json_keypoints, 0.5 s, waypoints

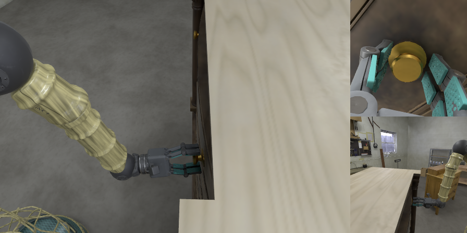R 597 -764 82, 50 -87 1, -42 -25 -87, 57. Camera 288 -892 772, 51 30 -81, 43 -90 -6
{"arm": {"points": [536.3, -660.3, 81.5, 613.0, -754.3, 115.9, 580.1, -773.9, 48.7]}}

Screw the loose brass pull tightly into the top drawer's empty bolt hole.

{"arm": {"points": [536.2, -658.2, 80.3, 630.1, -742.3, 83.5, 563.4, -781.3, 79.8]}}
